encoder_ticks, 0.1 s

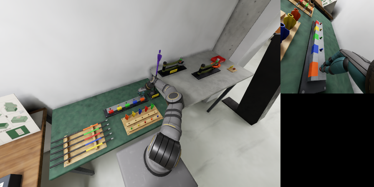R joints 54 91 62 53 -33 54 -81, 572 -155 56, 0 0 -100, 56 83 0, 0, tips 13 35 105, 19 40 105, 5 46 106. Torso joints 587. Base. Camera 10 125 824, 59 -28 -76, -43 -90 0
2665,3088,2753,2646,1673,2668,1128,0,13,35,105,19,40,105,5,46,106,587,0,0,2048

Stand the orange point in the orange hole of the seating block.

2664,3096,2750,2644,1672,2661,1123,0,13,39,104,19,39,105,5,42,105,587,0,0,2048
